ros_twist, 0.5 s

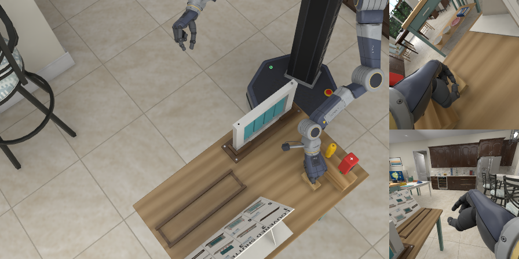R 500 -322 362, 63 46 -63, 78 -45 44, 9, tips 15 30 124, 15 64 125, 6 43 75, -10 40 66, -22 39 60. L 626 296 30, 0 0 -100, -68 -73 0, 0, tips 18 -35 106, 19 -54 108, 7 -44 67, -10 -41 60, -21 -40 55. Base. Camera 1286 308 1779, -32 -27 -91, -51 86 -8

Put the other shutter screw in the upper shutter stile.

right_twist: {linear: {x: 0.000, y: 0.000, z: 0.000}, angular: {x: 0.00, y: 0.00, z: 0.00}}
right_gripper: {position: 0.009}
right_thumb: {thumb_x: 0.000, thumb_y: 0.000, thumb_z: 0.000}
right_index: {index_x: 0.000, index_y: 0.000, index_z: 0.000}
right_middle: {middle_x: 0.000, middle_y: 0.000, middle_z: 0.000}
right_ring: {ring_x: 0.000, ring_y: 0.000, ring_z: 0.000}
right_little: {little_x: 0.000, little_y: 0.000, little_z: 0.000}
left_twist: {linear: {x: 0.000, y: -0.001, z: 0.047}, angular: {x: 0.00, y: 0.00, z: 0.00}}
left_gripper: {position: 0.000}
left_thumb: {thumb_x: 0.000, thumb_y: 0.000, thumb_z: 0.000}
left_index: {index_x: 0.000, index_y: 0.000, index_z: 0.000}
left_middle: {middle_x: 0.000, middle_y: -0.002, middle_z: -0.001}
left_ring: {ring_x: -0.002, ring_y: -0.001, ring_z: -0.002}
left_little: {little_x: -0.002, little_y: 0.000, little_z: -0.003}
cmd_vel: {linear: {x: 0.000, y: 0.000}, angular: {z: 0.000}}
